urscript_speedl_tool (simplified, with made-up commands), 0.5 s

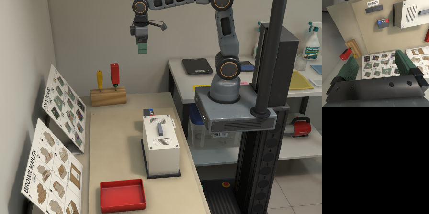R -76 687 1648, 0 100 0, 13 0 -99, 94. Base. Camera 1920, 1 52 85, 100 -2 0

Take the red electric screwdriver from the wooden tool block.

speedl(in_tool([-0.063, -0.148, 0.123, 0.00, 0.00, -0.06]), a=5)
rq_move(60)
set_base([0.000, 0.000, 0.000])
